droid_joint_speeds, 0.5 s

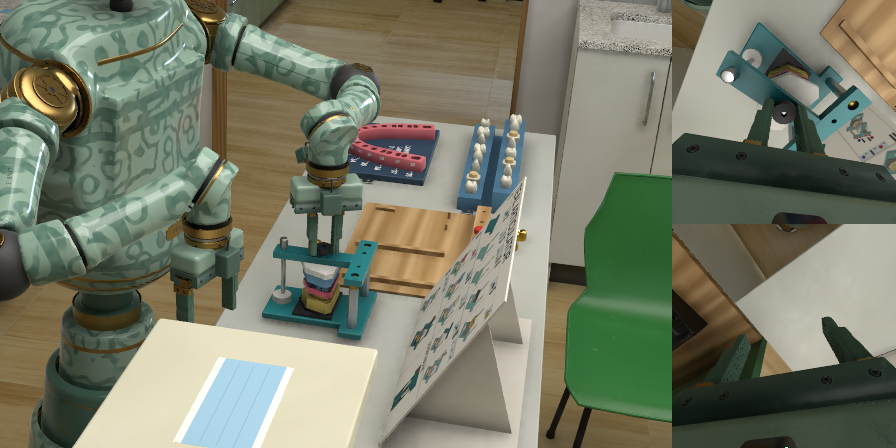R joints 52 61 -43 125 128 -136 -68, 381 -299 150, 1 0 -100, 13 99 0, 90. L joints 81 15 -80 99 118 -121 -110, 424 14 129, 0 0 -100, 80 60 0, 27. Torso joints 361. Base. Camera 1062 -1510 974, -34 83 -44, 92 40 4

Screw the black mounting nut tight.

[0.00, 0.00, 0.00, 0.00, 0.00, 0.00, 0.00, 0.18, -0.02, 0.00, 0.03, 0.00, 0.00, -0.03, -0.18, 1.00, 0.000, 0.000, 0.000, 0.000]
